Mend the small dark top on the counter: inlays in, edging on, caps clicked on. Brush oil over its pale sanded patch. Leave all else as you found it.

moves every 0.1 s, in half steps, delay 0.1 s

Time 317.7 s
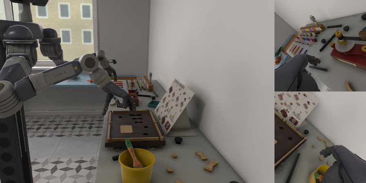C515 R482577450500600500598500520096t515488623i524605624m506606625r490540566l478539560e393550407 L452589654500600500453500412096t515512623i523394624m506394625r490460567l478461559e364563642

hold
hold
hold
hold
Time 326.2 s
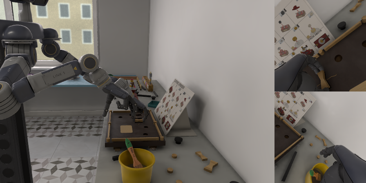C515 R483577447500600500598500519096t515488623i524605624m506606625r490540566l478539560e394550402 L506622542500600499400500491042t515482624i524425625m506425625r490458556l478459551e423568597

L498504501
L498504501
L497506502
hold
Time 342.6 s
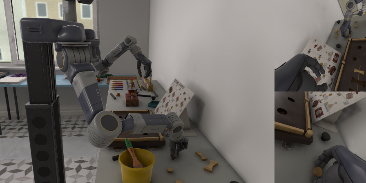C515 R547635466500600500545501589023t515527624i524565626m506565625r490540567l479539560e475571399 L511560570501600500418501557021t515471624i524435626m507435626r490460566l479461560e437556616

Rt500499500i500499500m500499500
Rt502515495i499493497m500493496r500500498l500500499
Rt504530488i498486494m499486493r500500497l500500497
Rt505537483i497482493m499483492r500500497l501500497
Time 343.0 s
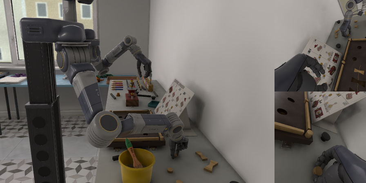C515 R547634466500600500546500589017t515530624i524562625m506562624r490540565l479539558e474571399 L511560570501600500418501557021t515471624i524435626m507435626r490460566l479461560e437556616

Rt504537483i497481493m499483492r500500497
Rt504536483i496480492m500481491r500500497l501501498
Rt503534484i496481493r500500497l500500498
Rt503529487i496484494m501484493r500500497l500500498
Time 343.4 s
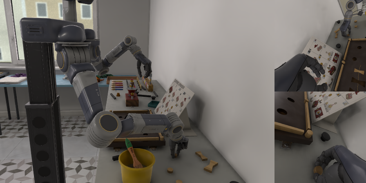C515 R547634466500600500546500589014t516532623i525561625m505563625r490540562l479540555e474571399 L511560570501600500418501557021t515471624i524435626m507435626r490460566l479461560e437556616

Rt502525490i496487495m501486494r500500497l500500498
Rt501520493i496489496m501489495l500501498
R499498498t500516495i497491497m500490496r500501498l500501498
R500498496t500514495i498492497m500491496l500501498
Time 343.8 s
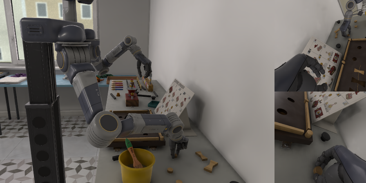C515 R547634466500600500546500589016t515531624i524561625m506563625r491540558l479540553e474571399 L511560570501600500418501557021t515471624i524435626m507435626r490460566l479461560e437556616

Rt500513496i498493498m500492497r499501498
R499500498r499501499l500501499
Rt502520493i498490496m500489495r499501499
Rt502525490i498488495m500487494r500502499
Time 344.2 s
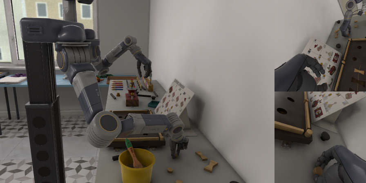C515 R547635465500600500546500589017t515530624i524561625m506563625r490541557l478542551e474571398 L511560570501600500418501557021t515471624i524435626m507435626r490460566l479461560e437556616

R497488499t502526490
R497466499t503528488i497487495m500485493
R491438505t503529488i497486495m500484493e509474481
R481412518e512464477
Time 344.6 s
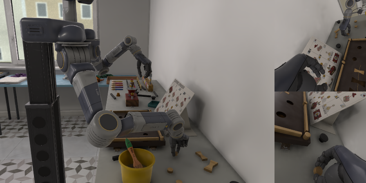C515 R547630465500600500546500589016t515531623i524561625m506563625r490543556l478542551e475570398 L511560570501600500418501557021t515471624i524435626m507435626r490460566l479461560e437556616

R458418543t503527489i497487495m499485493e509474483
R431448573t502525490i497488495m499487494
R412480591t502522492i497490496m499488495
R407498599t502520493i498490497m499489496
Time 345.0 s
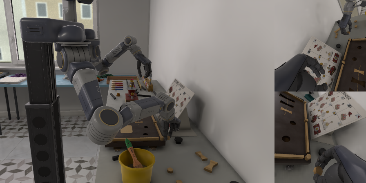C515 R536615477500600500546500589016t515531624i524561625m506563625r490543556l478542551e476565394 L511560570501600500418501557021t515471624i524435626m507435626r490460566l479461560e437556616

R409510598i498491497m499489495
R414516590t502519493
R434520569t501518494
R458522543t501520493i498489496m501488495
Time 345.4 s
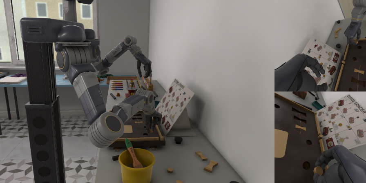C515 R517618498500600500546500589016t515531623i524561625m505563625r490543556l478542551e476573402 L511560570501600500418501557021t515471624i524435626m507435626r490460566l479461560e437556616

R477520520t502524491i498488495m500487494e498510513
hold
Rt502525491
Rt502526490i497488496m500486494
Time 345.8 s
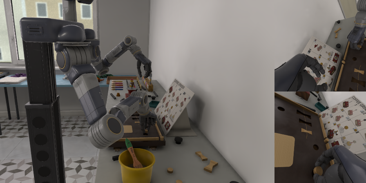C515 R514621502500600500546500589016t515531624i524560625m505562625r490543556l478542551e475576406 L511560570501600500418501557021t515471624i524435626m507435626r490460566l479461560e437556616

R499498498500502500500t502527489i497487496m501485494
hold
R497500499t502526490i498487495
Rt502524491i498488495m499487494
